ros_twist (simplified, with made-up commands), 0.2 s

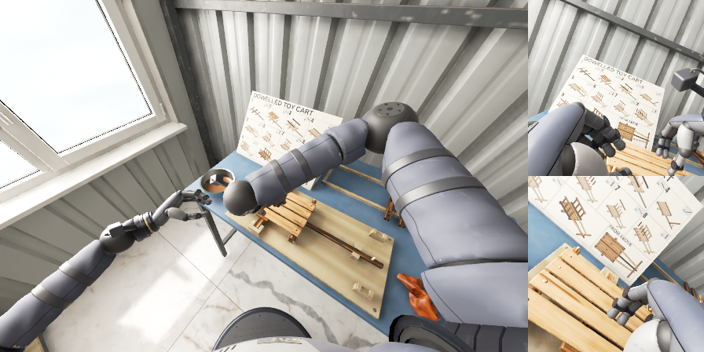R 448 -60 101, 5 -8 -100, 75 -66 9, 40, tips 15 19 124, 24 74 126, 6 74 126, -10 40 66, -21 39 59. L 441 131 134, -7 -95 -32, -90 19 -38, 20, tips 15 -29 124, 21 -64 126, 4 -64 125, -12 -65 122, -28 -67 110. Base. Camera 130 -9 580, 68 -8 -73, -11 -99 0

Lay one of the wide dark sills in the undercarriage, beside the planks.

right_twist: {linear: {x: 0.011, y: -0.045, z: 0.075}, angular: {x: 0.00, y: 0.00, z: 0.18}}
right_gripper: {position: 0.033}
right_thumb: {thumb_x: 0.000, thumb_y: 0.025, thumb_z: 0.000}
right_index: {index_x: -0.001, index_y: -0.030, index_z: 0.000}
right_middle: {middle_x: 0.000, middle_y: -0.030, middle_z: 0.000}
right_ring: {ring_x: 0.000, ring_y: 0.000, ring_z: 0.000}
right_little: {little_x: 0.000, little_y: 0.000, little_z: 0.000}
left_twist: {linear: {x: 0.000, y: 0.000, z: 0.000}, angular: {x: 0.00, y: 0.00, z: 0.00}}
left_gripper: {position: 0.020}
left_thumb: {thumb_x: 0.000, thumb_y: 0.000, thumb_z: 0.000}
left_index: {index_x: 0.000, index_y: 0.000, index_z: 0.000}
left_middle: {middle_x: 0.000, middle_y: 0.000, middle_z: 0.000}
left_ring: {ring_x: 0.000, ring_y: 0.000, ring_z: 0.000}
left_little: {little_x: 0.000, little_y: 0.000, little_z: 0.000}
cmd_vel: {linear: {x: 0.000, y: 0.000}, angular: {z: 0.00}}
